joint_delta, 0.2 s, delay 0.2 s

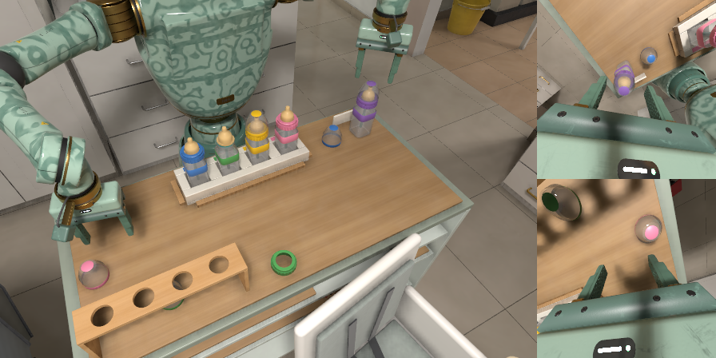R joints 109 58 -99 80 -119 106 2, 558 -412 112, 0 1 -100, -23 -97 -1, 72. L joints 107 53 -75 105 151 -137 -119, 486 269 224, 1 -1 -100, -70 -71 0, 66. Torso joints 252. Base. Camera 1050 -308 725, -58 30 -76, 46 89 0

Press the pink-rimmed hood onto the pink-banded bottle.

R473480492353515476401500 B500500500
